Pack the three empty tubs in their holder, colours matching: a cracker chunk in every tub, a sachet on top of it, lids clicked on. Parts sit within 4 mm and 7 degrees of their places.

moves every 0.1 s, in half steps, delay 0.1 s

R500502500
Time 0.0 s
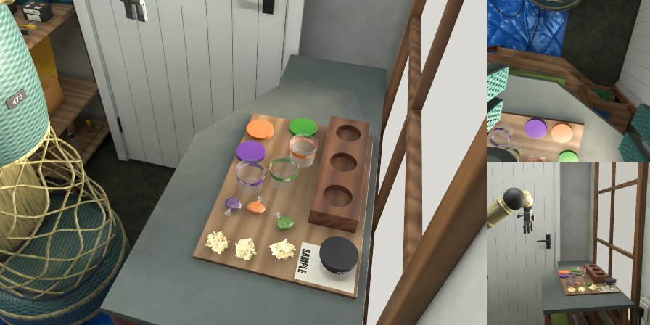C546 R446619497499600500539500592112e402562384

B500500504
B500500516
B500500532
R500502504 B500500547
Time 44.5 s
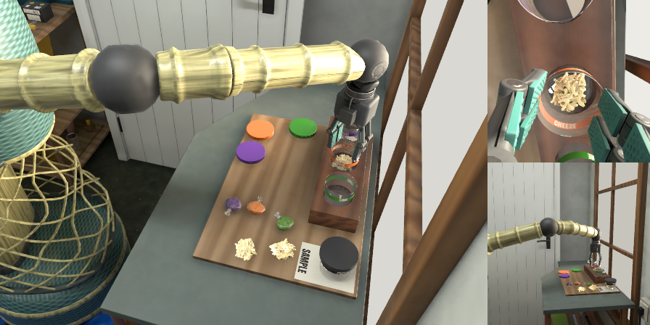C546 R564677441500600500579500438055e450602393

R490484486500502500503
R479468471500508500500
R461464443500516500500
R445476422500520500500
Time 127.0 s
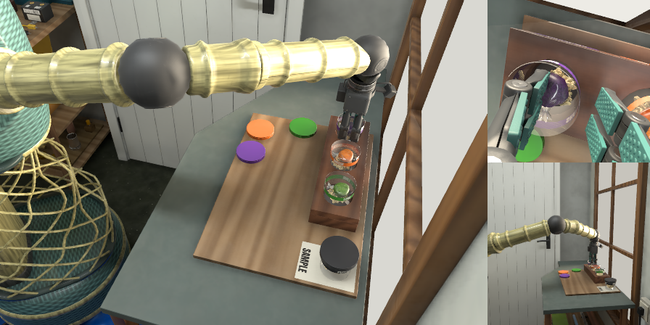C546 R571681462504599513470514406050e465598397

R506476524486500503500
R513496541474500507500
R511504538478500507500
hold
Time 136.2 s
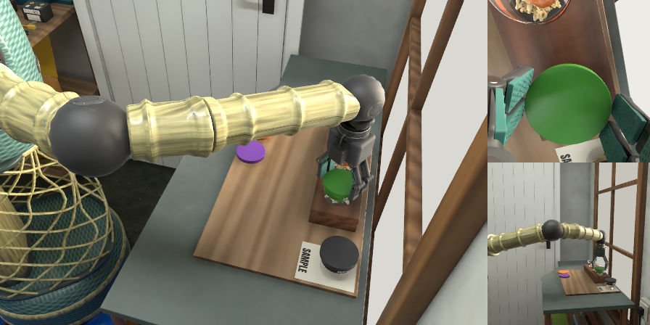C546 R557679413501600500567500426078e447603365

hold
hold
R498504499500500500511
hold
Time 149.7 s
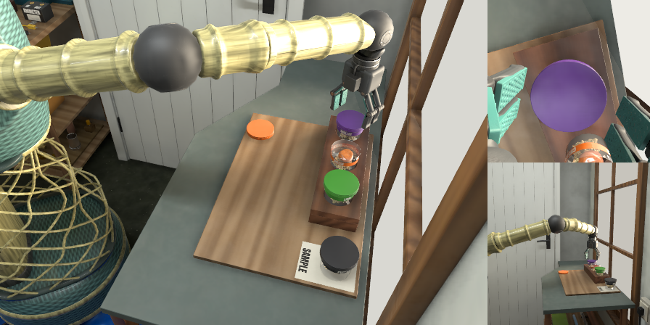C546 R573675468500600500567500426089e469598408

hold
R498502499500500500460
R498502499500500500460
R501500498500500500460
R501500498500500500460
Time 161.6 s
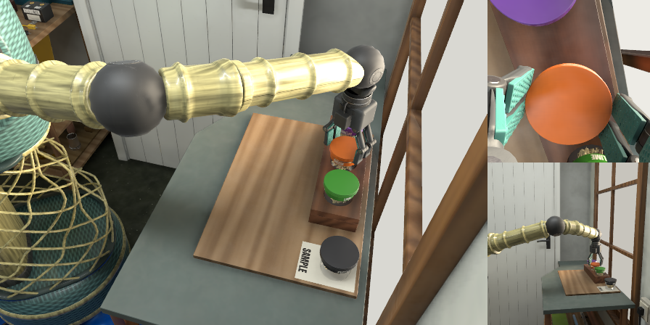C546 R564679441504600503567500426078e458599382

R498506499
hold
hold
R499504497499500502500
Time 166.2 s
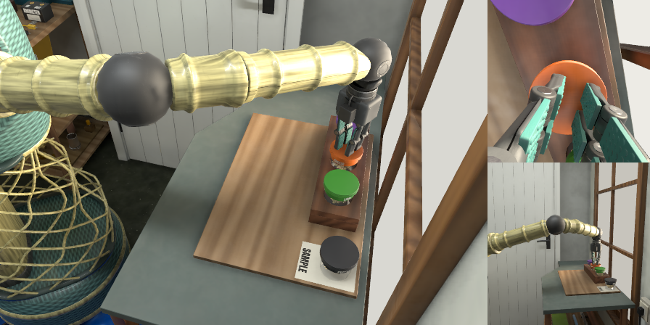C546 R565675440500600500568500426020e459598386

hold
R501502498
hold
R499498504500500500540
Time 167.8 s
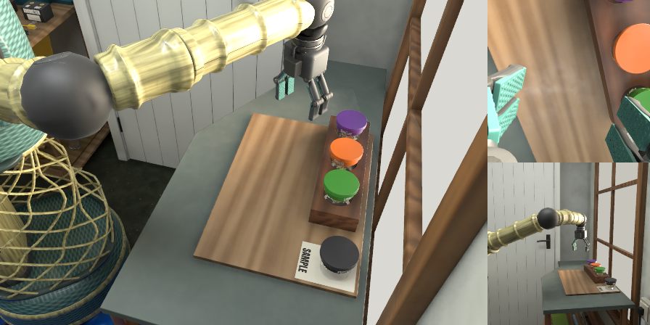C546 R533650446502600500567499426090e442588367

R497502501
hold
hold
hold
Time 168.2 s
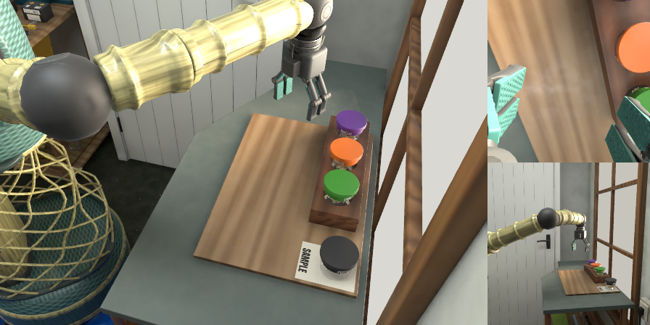C546 R533650447501600500567500426090e442588367

hold
hold
hold
hold
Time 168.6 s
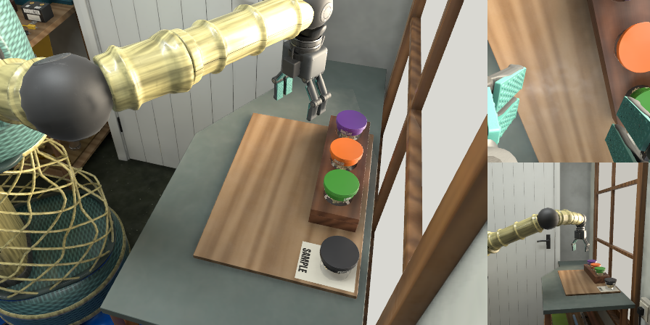C546 R533650447501600500567500426090e442588367

done
